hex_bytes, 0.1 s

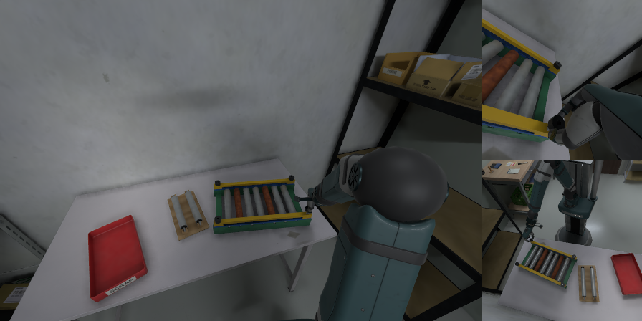R 293 643 526, 0 100 0, 30 1 95, 11, tips 15 29 124, 16 65 125, 6 44 68. Base. Head -5 37. Camera 760, 0 60 80, 100 0 0

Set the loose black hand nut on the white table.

8007FE7EC800800800FFF8008008008008008008018017E8800800800800800
